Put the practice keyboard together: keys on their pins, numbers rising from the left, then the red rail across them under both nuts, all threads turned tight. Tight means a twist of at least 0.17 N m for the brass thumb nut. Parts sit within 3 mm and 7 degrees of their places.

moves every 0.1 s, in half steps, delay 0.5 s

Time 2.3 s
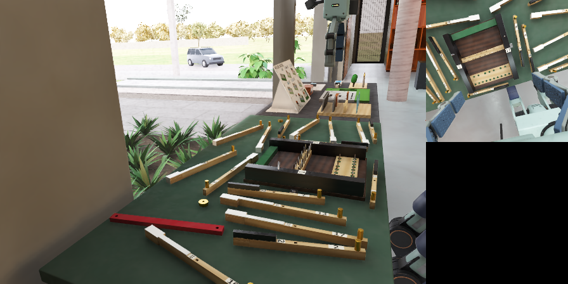C518 R586521480501600500550500587138e671433474

hold
R500496500
R500482500e500482500
R500466500e500464500
R500454500e500456500
R500448500e502458499
R500452500e500458500
R500458500e500458500
R500460500e500458500
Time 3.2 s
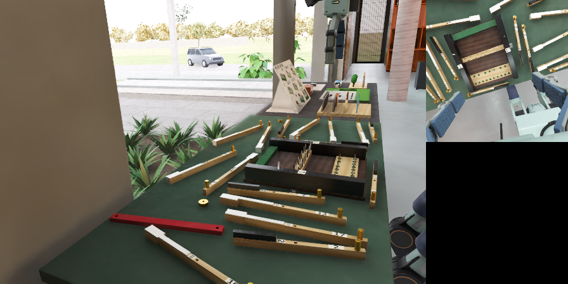C518 R586518480501600500550500587138e672431474

R500462500e500460500
R500468500e498460501
R500484500e498470501
hold
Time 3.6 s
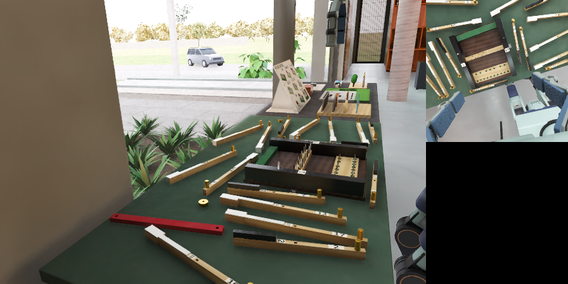C518 R586508480501600500550500587138e672422474

hold
hold
hold
hold
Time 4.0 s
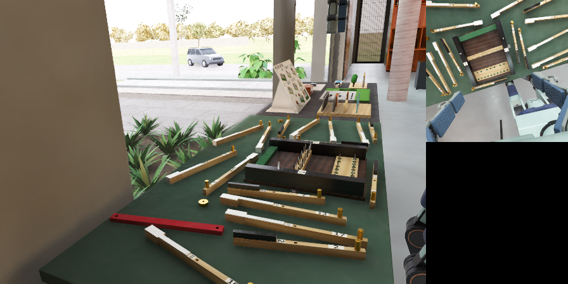C518 R586500480501600500550500587138e672413474

B506501503
B520504508
B534507514
B541508517
B539507517
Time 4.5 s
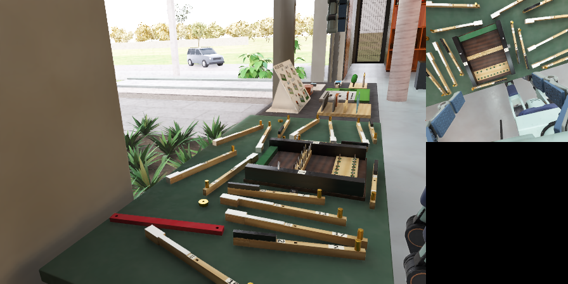C518 R586500480501600500550500587138e671411474

B528505512
hold
hold
hold
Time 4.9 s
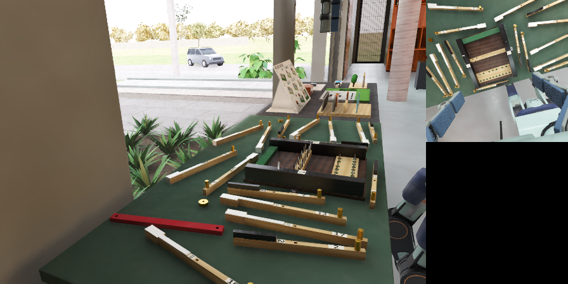C518 R579500480500600500548500588138e664411476

hold
hold
hold
R500500500
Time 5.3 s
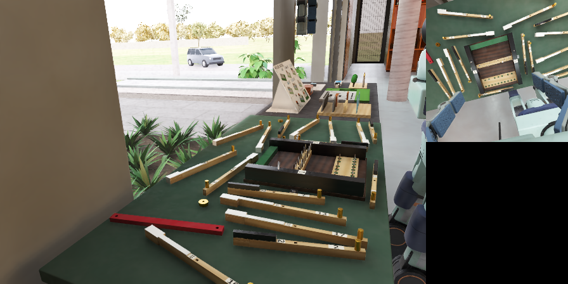C518 R565500480501600500545499590138e651411479

R492506500500494500500
R484514501500486500460
R466532499500474500460
R452550499500462500460
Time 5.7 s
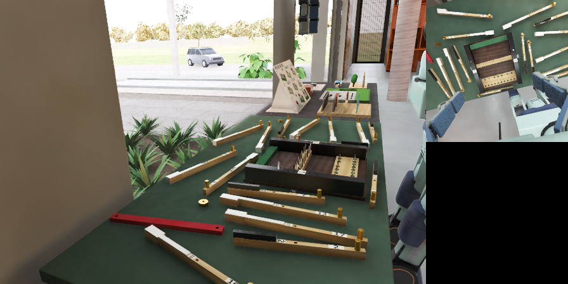C518 R567500480501600500545500589138e652411479

R434568500500448500460
R423580499501438502460
R418584498501434502460
R417584501501432502460
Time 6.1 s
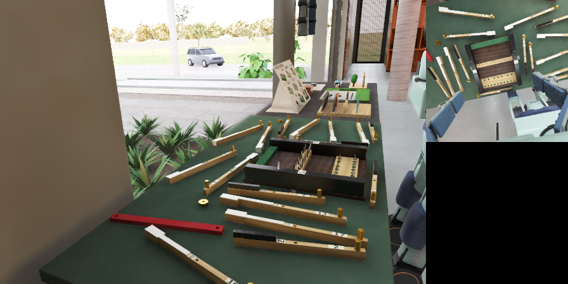C518 R564502480501600500538500593132e648412478

R415584501499432502460
R415586499499432502473
R419584500501434504500
R421584500501436504500
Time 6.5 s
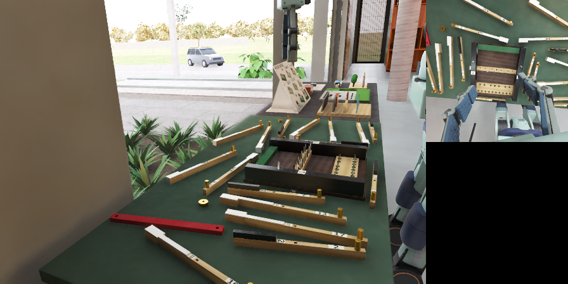C518 R549518480501600500497500600078e629419477

R435584500501448504500
R450586500499460502500
R468584499499474502500
R482584501501488504500
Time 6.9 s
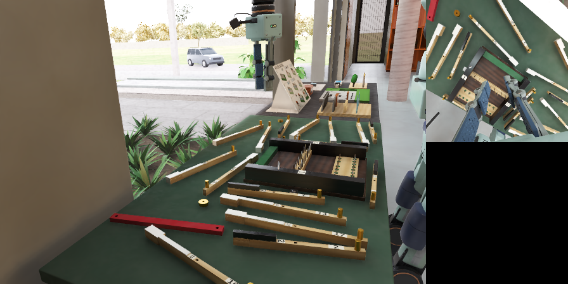C518 R534534480502600500454501589029e613429479

R492584500
R498582501501498502500
R500576500
R500568500
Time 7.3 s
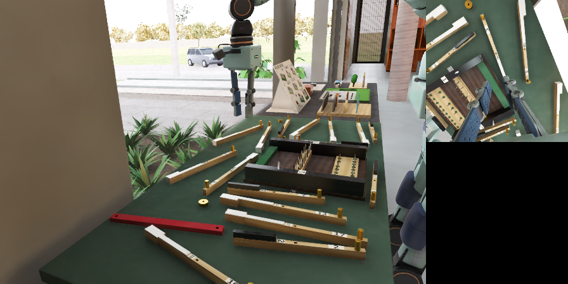C518 R520553480501600500423501563029e597444482

R500548500
R500528500
R500512500
hold
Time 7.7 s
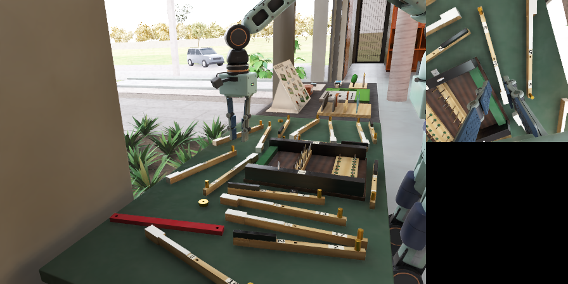C518 R517572480500600500419500558029e590453482

hold
R500504500
R498512501
R496522501
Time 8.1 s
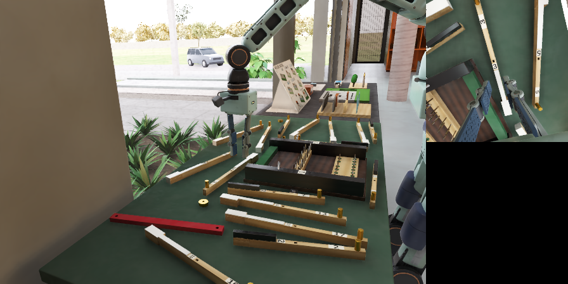C518 R517583480500600500419500558029e587460482

R494528502
R496530501
R500528500
R500522500
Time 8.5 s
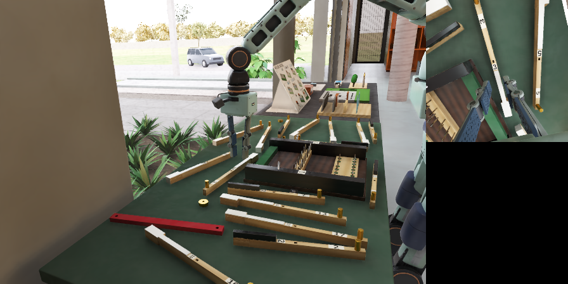C518 R517584480500600500419500558029e587460482

R500514500
hold
R500502500
R500500500500500500471
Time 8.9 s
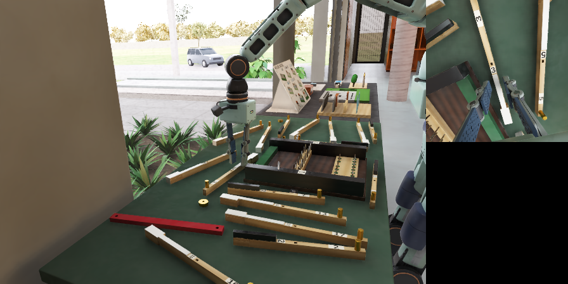C518 R516590480500600500419500558029e585464482

hold
hold
hold
hold
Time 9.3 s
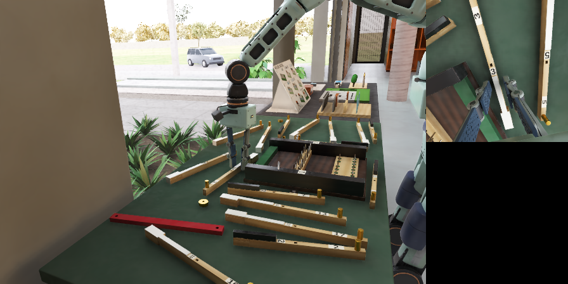C518 R516593480500600500419500558029e584466482

hold
hold
hold
R500488500
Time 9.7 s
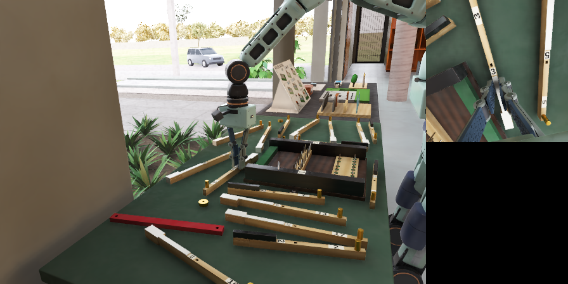C518 R516593480500600500419500558011e584467482

R500474500
R502450499
R503432497500504500500e521456492
R512432492500512500500e523452487
R527444486499520498500e529450484
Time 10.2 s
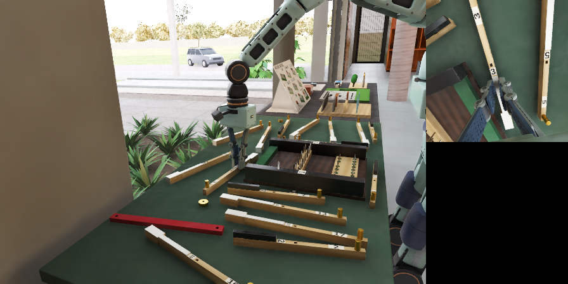C518 R516592480500600500419500558010e584466482

R545466477499534498500
R565484465499550498500
R583496456500564500500
R594500450500572500500
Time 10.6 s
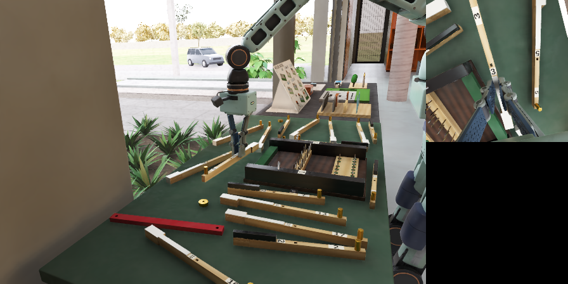C518 R517581480499600500420499560010e587460482

R601500446499576498500
R599500447498576499500
R597500447498576499500
R594500450499574498500
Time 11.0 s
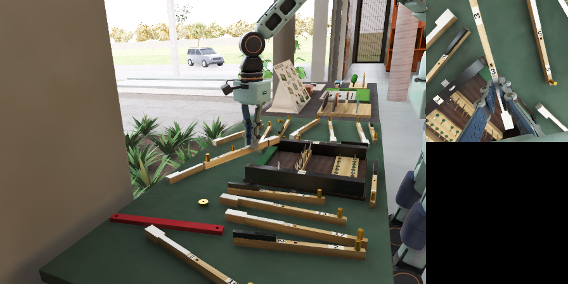C518 R531575472499600500448500585010e596445474

R582500458499562498500
R564500467499548498500
R543500477499534498500
R527502486499522498500
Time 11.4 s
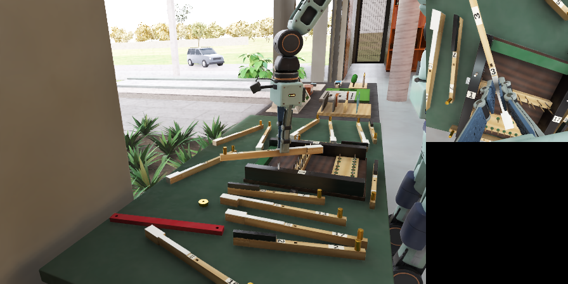C518 R550575462499600500496500600010e605437465

hold
R501500498
hold
R500500500500500500500
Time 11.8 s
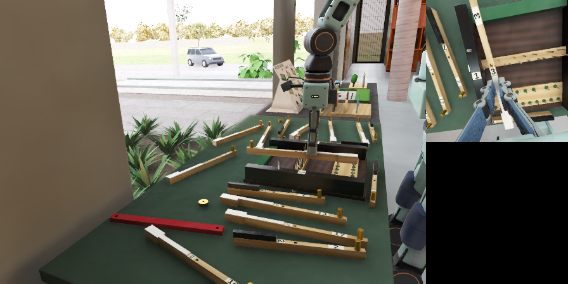C518 R567574453499600501541500591010e616431455

hold
R498504501
R496508499
R496510499
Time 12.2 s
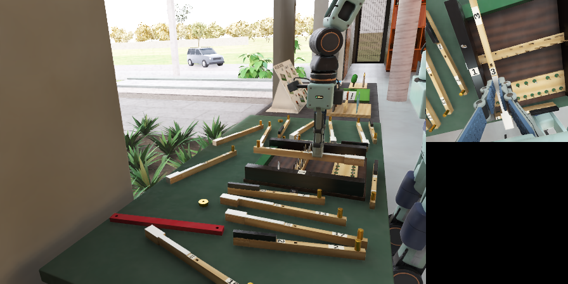C518 R569575452500600500545500589010e616431454

R498510501
R500510500
R502510499
R500510500
R500510500
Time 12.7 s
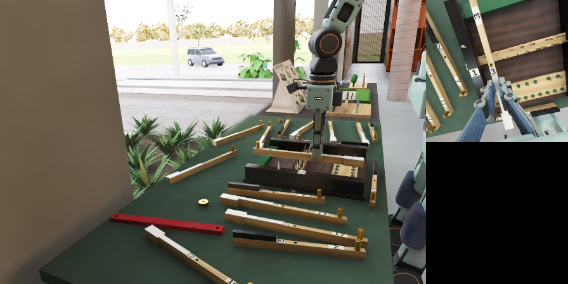C518 R568576452500600500545500589010e616431454

R500510500
R501510502
R500510500
R500510500
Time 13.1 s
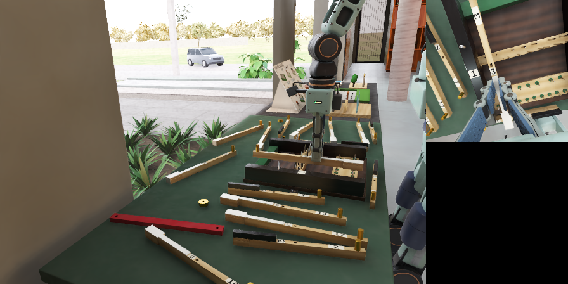C518 R568578452500600500545500589010e614433454

R500510500
R500510500
R500510500
R500510500
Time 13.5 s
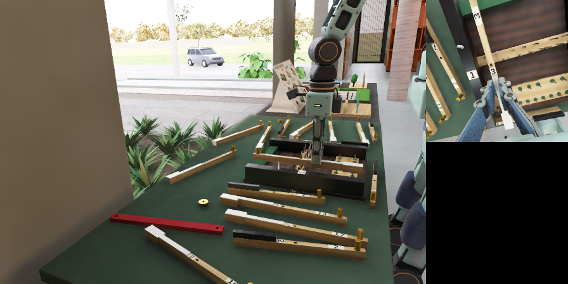C518 R568581453500600500545500589010e612434454

R500510500
R500510500
R500510500
R500508500
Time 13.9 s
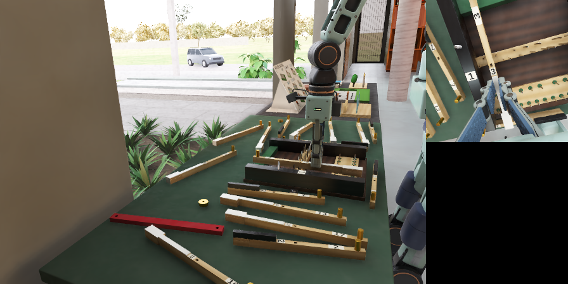C518 R568583453500600500545500589010e611436453

hold
R500502500
hold
hold
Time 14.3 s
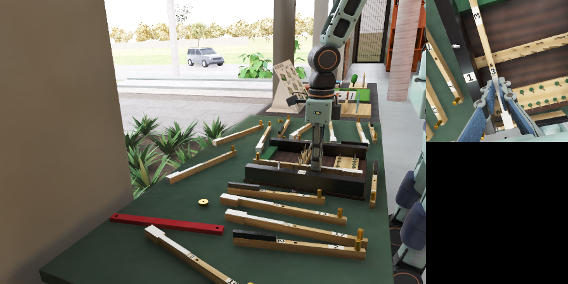C518 R568585453500600500545500589010e609437453

R500500500499500498510
R500500500499500498505
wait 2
R500498500
R500488500
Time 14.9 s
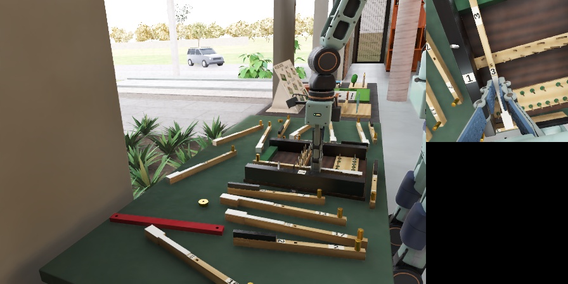C518 R568586453500600500545500589010e609438453

R500474500500502500513
R498452509500504500500e534470501
R494434523501508502500
R491436542500518500500
R485450565500528500500
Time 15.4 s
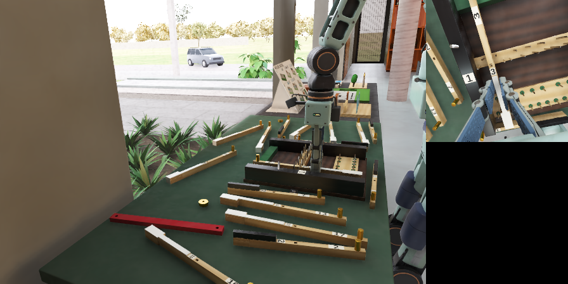C518 R568586453501600500545500589016e609438453

R479472587500538500500
R477490602499544498500
R473498612500548500500
R473500616502550499500
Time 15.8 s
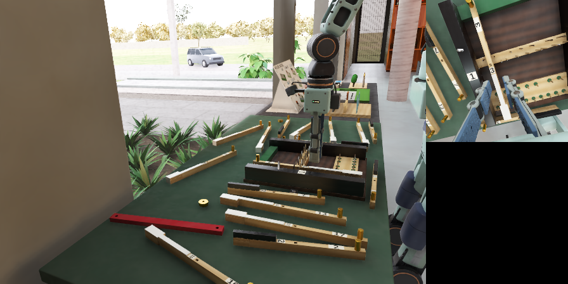C518 R568576455500600500548500588029e615432454

R474500613502550499500
R476500613500550500500
R475500615500550500500
R474500613501550502500
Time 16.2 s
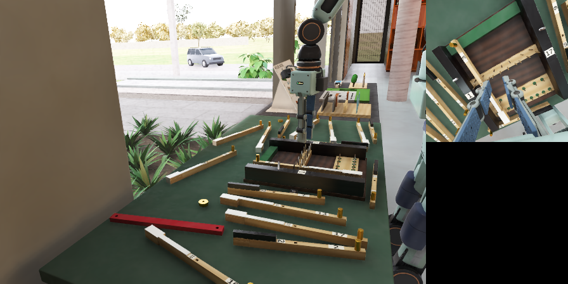C518 R564569472500600499569500572029e616429462

R473504612502550501500
R475508611502548499500e458542535
R475524611500548500500
R476540607501546502500
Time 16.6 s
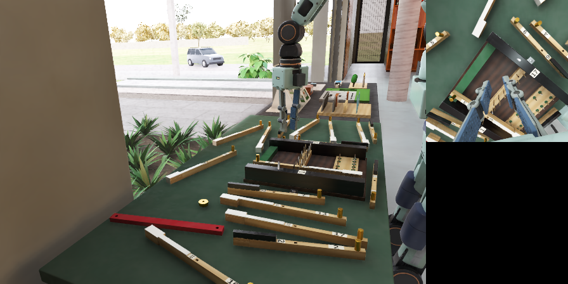C518 R558568497501600499591500540029e609432471

R478552591502540501500
R481556572502532501500
R488544547501520502500
R494528529501512502500
